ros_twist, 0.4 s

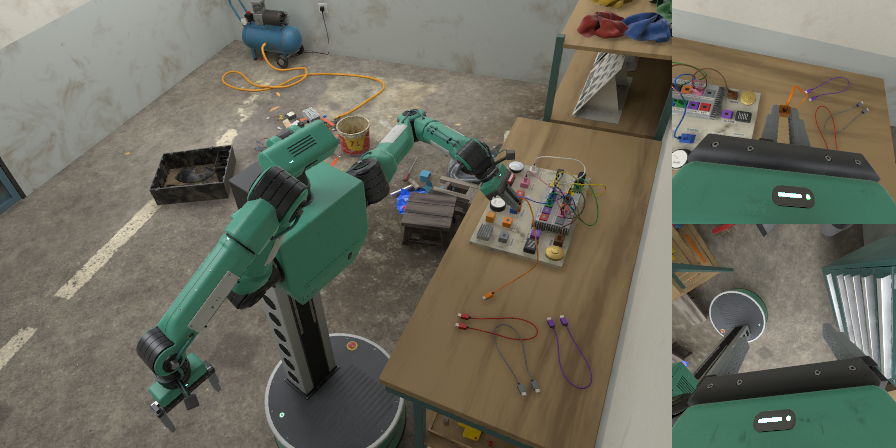R 261 -537 420, 0 0 -100, 0 -100 0, 110. L 420 524 316, 69 18 -71, 25 -97 0, 15. Base. Camera 984 -663 1471, -56 47 -68, 72 68 -12

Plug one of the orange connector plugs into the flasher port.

right_twist: {linear: {x: -0.001, y: 0.000, z: 0.000}, angular: {x: 0.00, y: 0.00, z: 0.00}}
right_gripper: {position: 0.110}
left_twist: {linear: {x: -0.151, y: 0.193, z: -0.076}, angular: {x: 0.00, y: 0.00, z: 0.00}}
left_gripper: {position: 0.000}
cmd_vel: {linear: {x: 0.000, y: 0.000}, angular: {z: 0.000}}
